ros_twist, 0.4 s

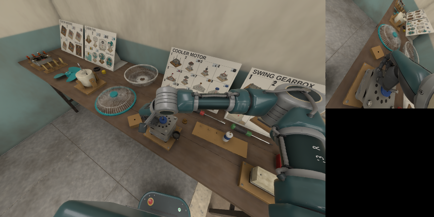R 403 130 116, 5 -11 -99, 42 91 -8, 0, tips 15 37 106, 18 57 109, 6 45 63, -10 42 56, -22 42 51. Base. Camera 129 15 564, 63 13 -76, 20 -98 0

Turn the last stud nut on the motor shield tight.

twist: {linear: {x: -0.003, y: -0.004, z: 0.001}, angular: {x: 0.04, y: -0.13, z: -1.05}}
gripper: {position: 0.000}
thumb: {thumb_x: 0.000, thumb_y: 0.000, thumb_z: 0.000}
index: {index_x: 0.000, index_y: 0.000, index_z: 0.000}
middle: {middle_x: 0.000, middle_y: 0.000, middle_z: 0.000}
ring: {ring_x: 0.000, ring_y: 0.000, ring_z: 0.000}
little: {little_x: 0.000, little_y: 0.000, little_z: 0.000}
cmd_vel: {linear: {x: 0.000, y: 0.000}, angular: {z: 0.000}}
